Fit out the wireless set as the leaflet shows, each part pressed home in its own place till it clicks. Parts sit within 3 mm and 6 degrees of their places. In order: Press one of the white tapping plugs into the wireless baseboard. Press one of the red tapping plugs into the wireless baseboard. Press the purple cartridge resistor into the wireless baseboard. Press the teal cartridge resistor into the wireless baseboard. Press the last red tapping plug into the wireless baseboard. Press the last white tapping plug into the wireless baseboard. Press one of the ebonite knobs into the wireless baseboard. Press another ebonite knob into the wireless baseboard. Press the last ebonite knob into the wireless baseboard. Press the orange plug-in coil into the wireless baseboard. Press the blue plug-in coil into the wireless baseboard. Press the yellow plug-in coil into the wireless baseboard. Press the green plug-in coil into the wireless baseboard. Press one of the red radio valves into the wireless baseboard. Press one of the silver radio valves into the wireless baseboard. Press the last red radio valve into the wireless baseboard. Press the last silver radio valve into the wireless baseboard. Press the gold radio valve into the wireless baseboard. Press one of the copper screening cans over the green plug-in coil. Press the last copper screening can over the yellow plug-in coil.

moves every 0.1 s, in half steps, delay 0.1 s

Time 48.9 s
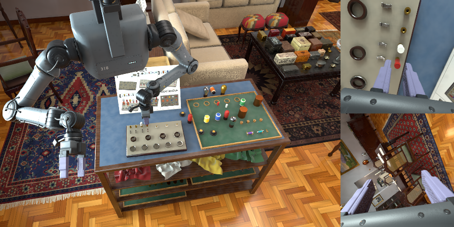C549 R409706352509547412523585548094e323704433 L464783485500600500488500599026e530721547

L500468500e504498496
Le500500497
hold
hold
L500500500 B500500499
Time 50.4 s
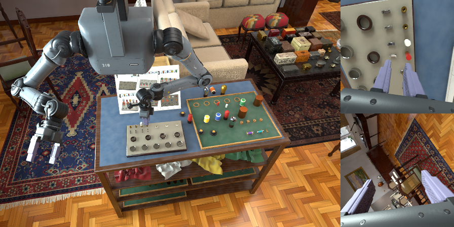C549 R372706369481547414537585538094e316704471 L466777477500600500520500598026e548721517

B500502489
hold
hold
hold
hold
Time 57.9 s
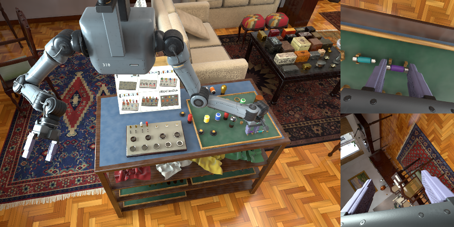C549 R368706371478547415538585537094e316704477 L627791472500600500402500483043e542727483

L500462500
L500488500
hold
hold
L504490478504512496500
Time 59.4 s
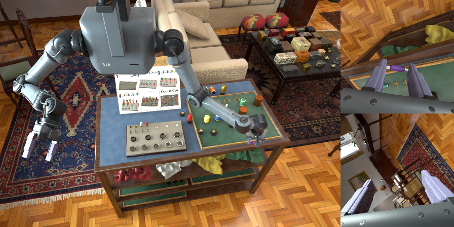C549 R368706371478547415538585537094e316703477 L621781441518598510409512539043e539728483

L453502434509536495500
L449500436509536495500
L443500438507538496500
L437502441507538496500
L431502444507536496500
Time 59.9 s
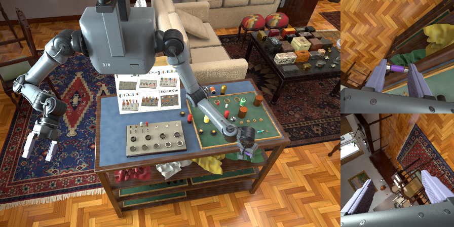C549 R368706371478547415538585537094e316703477 L607781423527596511429512569043e537729484

L427502448509536498500
L423500452507536499500
L417500457507536499500
L412502461508536500500
L409504467508536500500
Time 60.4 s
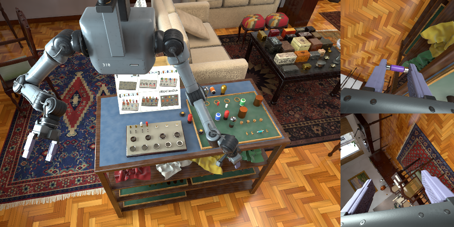C549 R368706371478547415538585537094e316703477 L586781409533594507457508590043e537729487

L405502471507538502500
L403502478507538502500
L400502483507536502500
L397502489507536502500
L395502496507536502500e495502513
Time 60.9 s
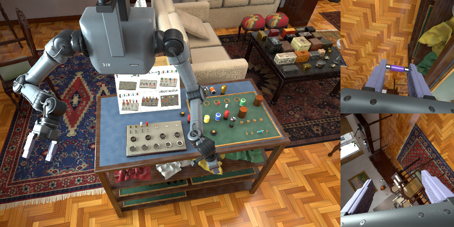C549 R368706371478547415538585537094e316703477 L559782402535594502491501600043e537729489

L392502501508536503500e495504513
L392502507507536505500e495504507
L392502513507536505500
L393502520507536505500
L394502527507536505500
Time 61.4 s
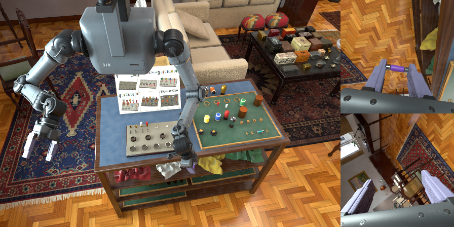C549 R368706371478547415538585537094e316704477 L530783404533594497526494596043e537730491

L394502533508536506500
L395502540508534506500
L398502545507534507500
L402502550507534507500
L403504554507532507500
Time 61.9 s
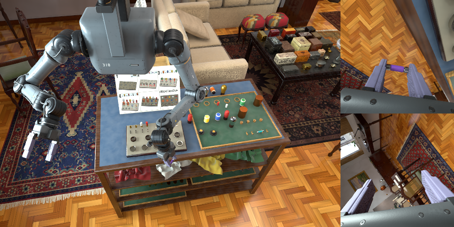C549 R368706371478547415538585537094e316704477 L501783414527596493557490581043e536730492

L406504560507532507500
L410502564508532509500
L411502569508532509500
L414502572508532509500
L418502576508532509500
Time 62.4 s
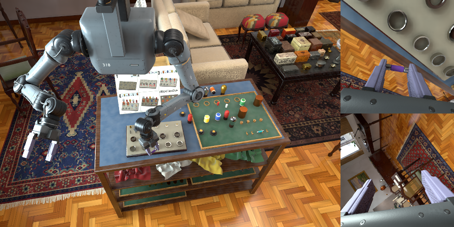C549 R368706371478547415538585537094e316704477 L475784431518598492580490559043e534731494

L422504580508532509500
L426506585507530510500
L430506586508530512500
L437506585508528512500
L443506583507526510500
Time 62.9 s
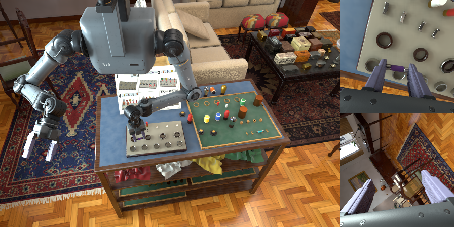C549 R368706371478547415538585537094e316704477 L455785454508600495595494532043e531732498

L455508572507524507500
L467512555505518506500
L480518535504510504500
L492520515
L498512504
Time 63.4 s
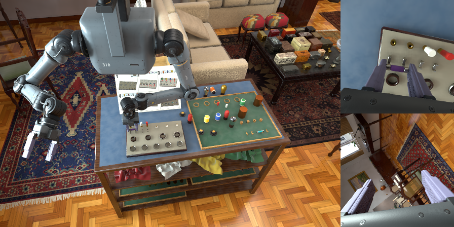C549 R368706371478547415538585537094e316704477 L444788472501600500599499513043e529733501

L500504500
L501500499500502500500
L501500499
hold
hold
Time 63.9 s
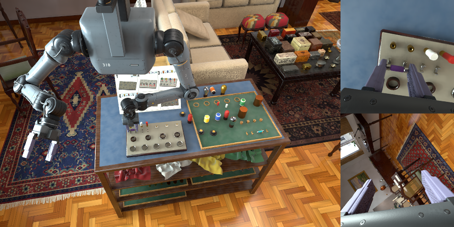C549 R368706371478547415538585537094e316704477 L443790472500600500599500512043e529733502

hold
L500504500500498500500
L499508499
L499510499500498500500
L500512500
L500512500
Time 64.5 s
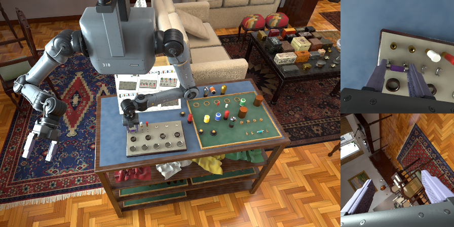C549 R368706371478547415538585537094e316704477 L443792472500600500599500513043e528733502

L501512499
L500516500
L501520499
L501516499
hold
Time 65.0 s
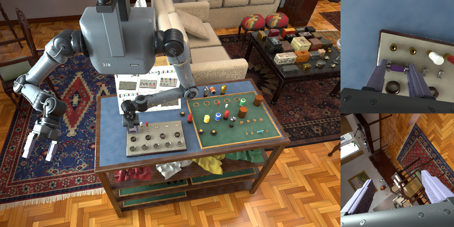C549 R368706371478547415538585537094e316704477 L443793472500600500599500513043e528733502

hold
L501508499
L501500499
L501498499
hold
hold
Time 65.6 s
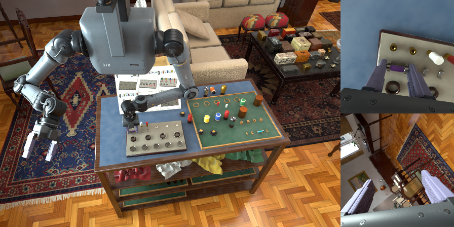C549 R368706371478547415538585537094e316704477 L443793472500600500599500513043e528733502

L501498499500498500514
hold
hold
L501498499499500499500
L500500500
hold
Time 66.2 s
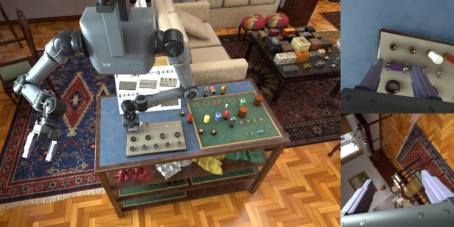C549 R368706371478547415538585537094e316704477 L444793472501600500599499513057e528733502

hold
hold
L503474486499500499500
L510448469499500496500
L528444444498500491500
L544456427495502488500
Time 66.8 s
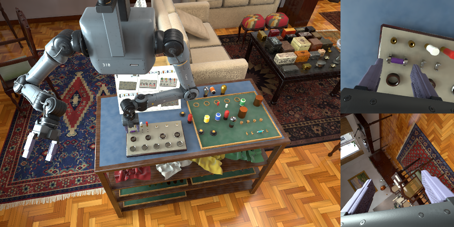C549 R368706371478547415538585537094e316704477 L444788469502600499599498514057e528733500

L561474419493502487500
L573490419495502486500
L578498422496502484500
L579500424496500487500
L582502427496500487500
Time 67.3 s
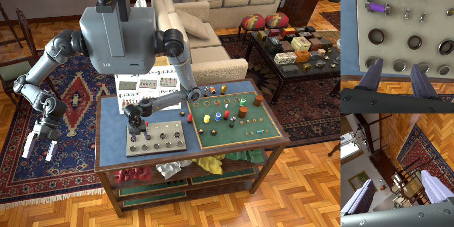C549 R368706371478547415538585537094e316704477 L463781445515599494598486512057e532732496

L585502430498500486500
L588502433498500486500
L587502436499500487500
L592502440499500487500
L594500446500500489500
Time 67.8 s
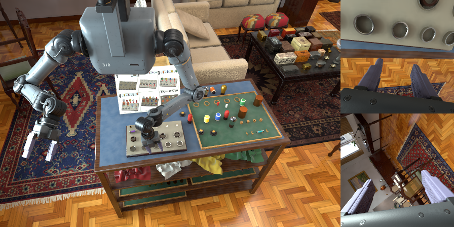C549 R368706371478547415538585537094e316704477 L484782428526596493596475513057e535731494

L597500449500498489500
L597502451502498487500
L598502456503498489500
L601500462502498490500
L603500467502498490500
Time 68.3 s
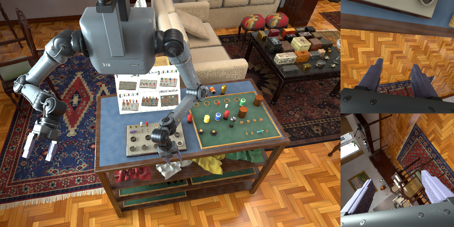C549 R368706371478547415538585537094e316704477 L511782413536593495593465513057e538729493

L604500472505498490500
L604502474506498492500
L606502479505496493500
L607500486505496493500
L606500491505498493500
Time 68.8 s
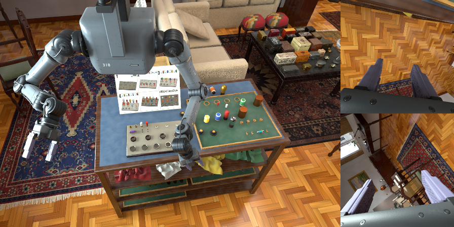C549 R368706371478547415538585537094e316704477 L540782405543590500590458514057e541728492

L606502497506496495500
L608502501507496496500
L606502506507496496500
L606502511506496497500
L605502520506494497500
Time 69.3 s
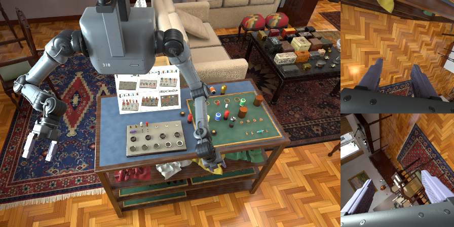C549 R368706371478547415538585537094e316704477 L569783404546588507587453514057e543727491

L604502524507494499500
L604500530507496502500
L599500534506496503500
L597504541506494503500
L596504545506496503500
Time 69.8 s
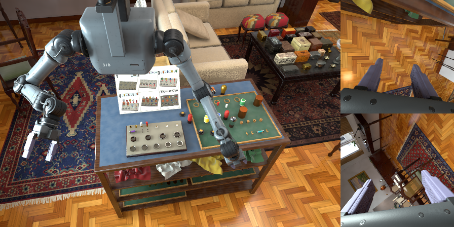C549 R368706371478547415538585537094e316704477 L598783411545588515587453515057e546725489

L591502552505496506500
L587502559504494507500
L582504566502496509500
L576504571502496511500
L571504576501496513500
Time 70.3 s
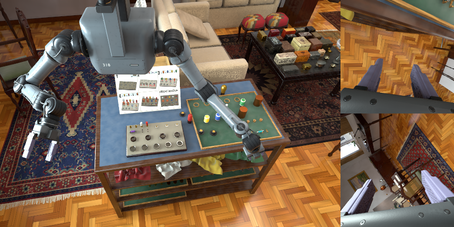C549 R368706371478547415538585537094e316704477 L623785426538590521589458517057e550722488

L568504579501496513500
L560504586498498515500
L553504587495500518500
L542506592494500520500
L536506595489500521500
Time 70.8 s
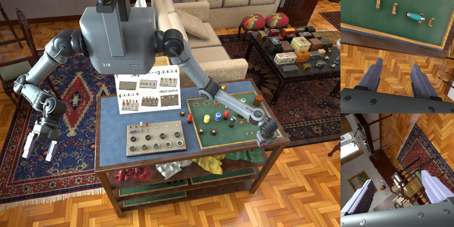C549 R368706371478547415538585537094e316704477 L641786448524595520594472520057e556719488

L523506593485502522500
L512508587482504522500
L499514569479506519500
L491522549481506515500
L491524525488502508500
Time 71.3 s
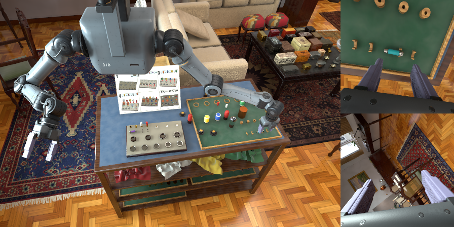C549 R368706371478547415538585537094e316704477 L647788472504600505598495519057e561715492

L494522508
L499514501500500500500
hold
hold
hold
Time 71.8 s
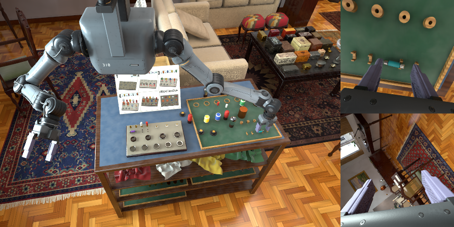C549 R368706371478547415538585537094e316704477 L645793475500600500598500518057e562713494

hold
hold
L492504497500508500500
L486508494500514500500
L487516495501510501500
L497520497
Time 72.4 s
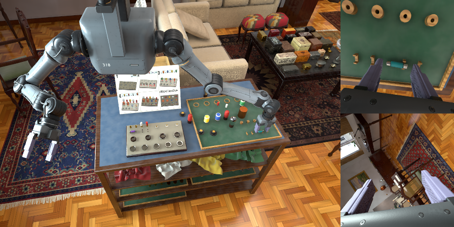C549 R368706371478547415538585537094e316704477 L643794474500600500599500512057e561715494

L503516500
L501514501
hold
hold
hold
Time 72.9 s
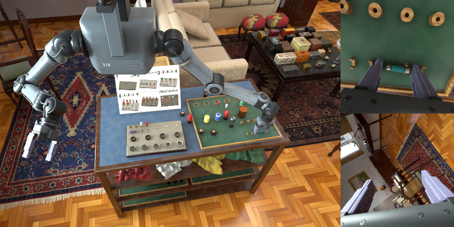C549 R368706371478547415538585537094e316704477 L643798474500600500599500511057e562713494

L500500500
L500500500500500500494
hold
hold
L500500500500500500494
hold
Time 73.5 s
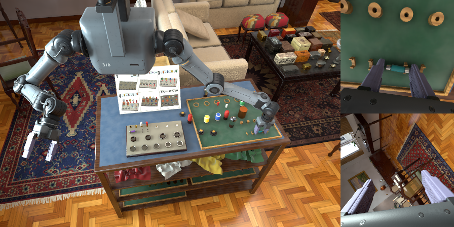C549 R368706371478547415538585537094e316704477 L643798474500600500599500511045e562713494

L500500500500500500494
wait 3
L500500500500500500494
hold
hold
L499482499
L499460499
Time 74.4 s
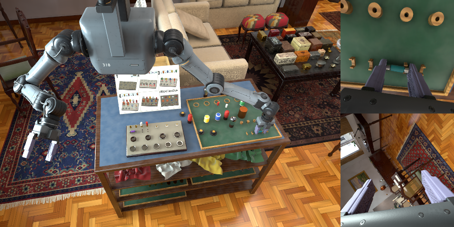C549 R368706371478547415538585537094e316704477 L643798474500600500599500511043e562713494

L500444500
L501442501
L501462501
L499488501
hold
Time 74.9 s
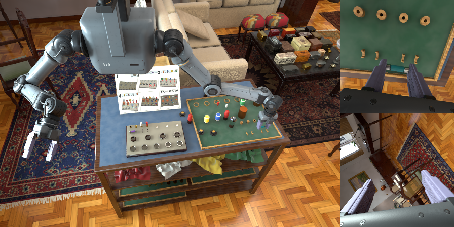C549 R368706371478547415538585537094e316704477 L643785474500600500599500511043e559716493

hold
L511488485509498492500
L521478467519494482500
L518482448524494475500
L507490434522496471500
L489498417518498470500
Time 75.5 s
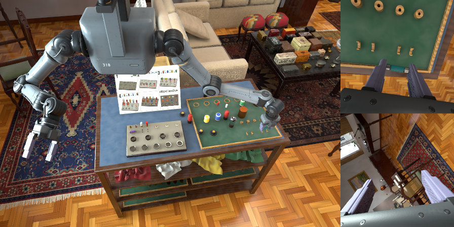C549 R368706371478547415538585537094e316704477 L646782468511599512598487514043e558717493

L477500407513500469500
L461500405510502472500
L450500407505502476500
L438502413499504479500
L431500419498506480500
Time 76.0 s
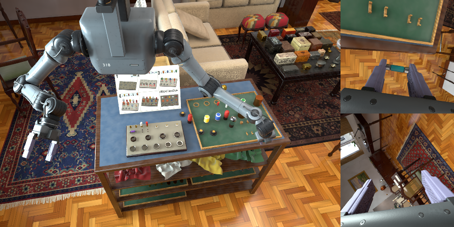C549 R368706371478547415538585537094e316704477 L638782444537590524591459511043e555720494

L422502428496508484500
L416500433495508488500
L410500441493508490500
L406502448493508493500
L401502455493506495500
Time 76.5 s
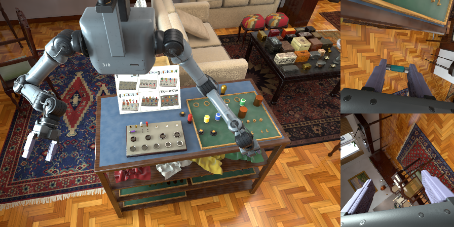C549 R368706371478547415538585537094e316704477 L616781424552584517584447507043e552722497

L398502461492506497500
L397502468490508498500
L395502477490508501500
L393502484491506502500
L391502489493506504500
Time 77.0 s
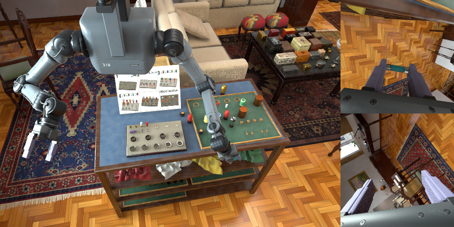C549 R368706371478547415538585537094e316704477 L587782415555583506583445506043e550722501

L391502494493506507500
L389504504493506507500
L391504511493504510500
L393502517493504510500
L393502523494504511500
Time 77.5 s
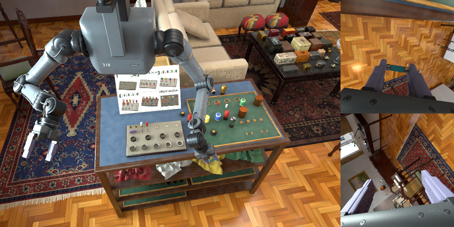C549 R368706371478547415538585537094e316704477 L557783415550586497586450506043e549723504

L393504528497504511500
L394504533495502513500
L395502537495502513500
L398502543497502514500
L399504547498500515500
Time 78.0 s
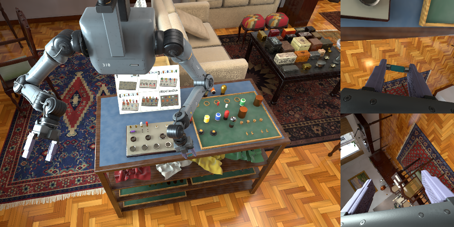C549 R368706371478547415538585537094e316704477 L527783424541591491591460505043e549722507

L400504551499500514500
L402502553501500516500
L404502556501498516500
L406504563502498517500
L408504566502498517500
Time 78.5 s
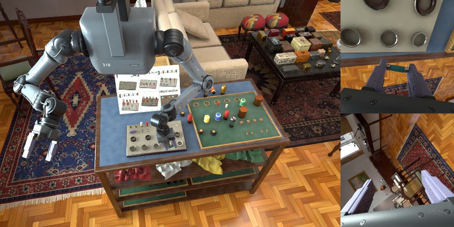C549 R368706371478547415538585537094e316704477 L500784438528596491596473506043e548723508

L409504570504498519500
L414504572504498519500
L416506575505496517500
L422506575505496517500
L431506572508496517500
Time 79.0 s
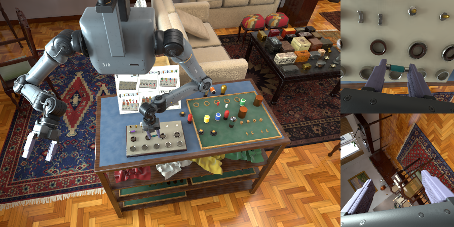C549 R368706371478547415538585537094e316704477 L476785458512599494599488508043e546724509

L442510564508496514500
L454512553505496512500
L475516529
L491520511503500503500
L498514504
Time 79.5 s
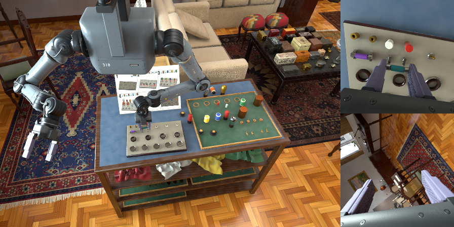C549 R368706371478547415538585537094e316704477 L462788474501600499599499511043e544725510

hold
hold
hold
hold
hold
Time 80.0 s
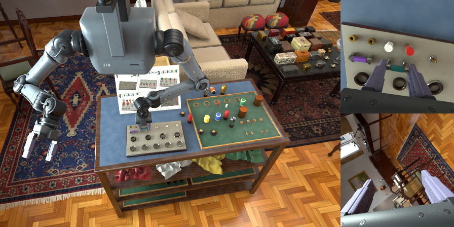C549 R368706371478547415538585537094e316704477 L462790474500600500599500511043e543725512

L497504500498498507500
L497508500498496510500
L500510503498498507500
L500510500
L500512497
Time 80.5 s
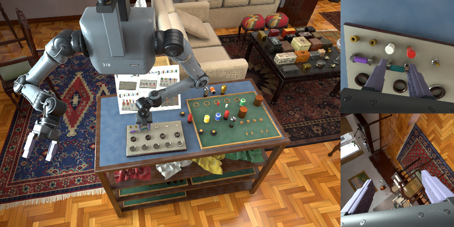C549 R368706371478547415538585537094e316704477 L462791475495600499599505512043e543724517

L500512500
L501516501
L501524501
hold
hold
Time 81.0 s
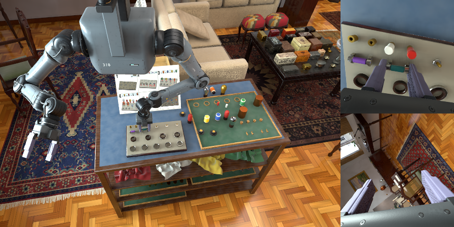C549 R368706371478547415538585537094e316704477 L462794474496600499599504512043e543724517

hold
hold
L497502503
L497498503
hold
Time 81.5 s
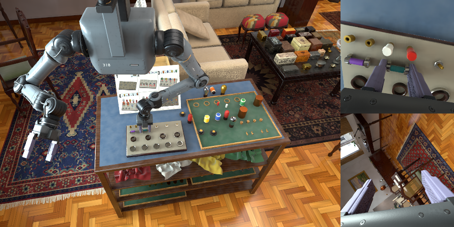C549 R368706371478547415538585537094e316704477 L462794474495600499599505512043e543724517

hold
L497498503500500500514
hold
hold
hold
hold
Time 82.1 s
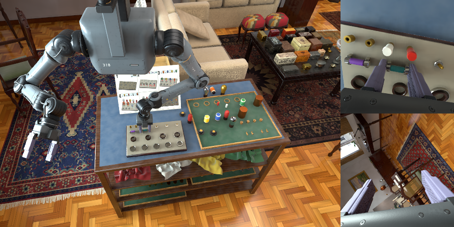C549 R368706371478547415538585537094e316704477 L462794474495600498599505512050e543724516

hold
hold
hold
R500496500e497492500 L500496500
R500488500e497484500 L500488500e495486510
R500476500e499472499 L500476500e495474510
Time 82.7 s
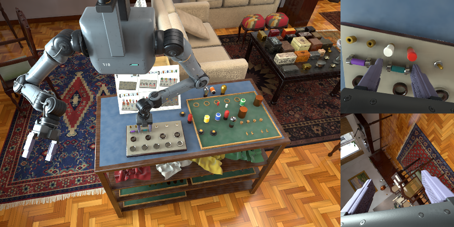C549 R368705371478547415538585537094e316703477 L462793474495600499599505512057e543722517

R500464500e500466500 L500464500e497464503
R500452500e511474503 L500454500500500500500e500458500
R500448500e521486505 L500448500e501458499
R500454500e514476503 L503452500e501458499
R500458500e500460500 L501458499e500460500
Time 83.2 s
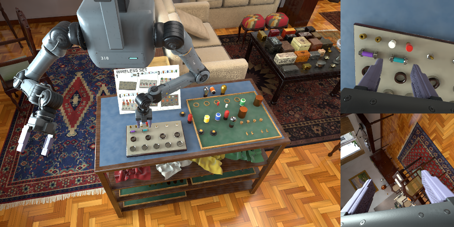C549 R368694371478547415538585537094e319698477 L462781474495600499599505512057e543714517

R499458499e497456500 L499462501e500460500
R500460500e500460500 L500460500e500460500
R501460501e500460500 L501460499e500460500
R500458500e497456500 L500460500e500460500
R499462499e496454498 L499462501e499460501
